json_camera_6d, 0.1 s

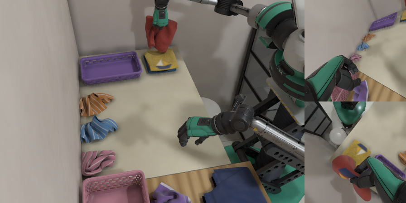R 45 -419 1553, -15 -6 99, 13 99 8, 2, tips 16 36 126, 22 53 126, 4 54 126, -12 45 121, -28 49 110. L 134 126 975, -13 67 73, 91 38 -19, 20, tips 15 -30 125, 21 -64 125, 4 -65 125, -13 -65 122, -28 -67 109. Base. Camera 1772, 0 -72 -69
{"right": {"position": [0.045, -0.419, 1.553], "rotation": [0.980, -0.143, 0.138, 0.132, 0.988, 0.083], "gripper": 0.002, "thumb": [0.016, 0.036, 0.126], "index": [0.022, 0.053, 0.126], "middle": [0.004, 0.054, 0.126], "ring": [-0.012, 0.045, 0.121], "little": [-0.028, 0.049, 0.110]}, "left": {"position": [0.134, 0.126, 0.975], "rotation": [0.400, -0.641, 0.655, 0.908, 0.376, -0.186], "gripper": 0.020, "thumb": [0.015, -0.030, 0.125], "index": [0.021, -0.064, 0.125], "middle": [0.004, -0.065, 0.125], "ring": [-0.013, -0.065, 0.122], "little": [-0.028, -0.067, 0.109]}, "base": [0.000, 0.000, 0.000]}

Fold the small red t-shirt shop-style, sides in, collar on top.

{"right": {"position": [0.045, -0.420, 1.555], "rotation": [0.980, -0.141, 0.139, 0.114, 0.975, 0.189], "gripper": 0.000, "thumb": [0.018, 0.063, 0.116], "index": [0.020, 0.038, 0.121], "middle": [0.004, 0.047, 0.123], "ring": [-0.012, 0.045, 0.121], "little": [-0.028, 0.049, 0.109]}, "left": {"position": [0.134, 0.126, 0.975], "rotation": [0.400, -0.641, 0.655, 0.908, 0.376, -0.186], "gripper": 0.020, "thumb": [0.015, -0.029, 0.124], "index": [0.021, -0.064, 0.125], "middle": [0.004, -0.065, 0.125], "ring": [-0.013, -0.065, 0.122], "little": [-0.028, -0.068, 0.109]}, "base": [0.000, 0.000, 0.000]}
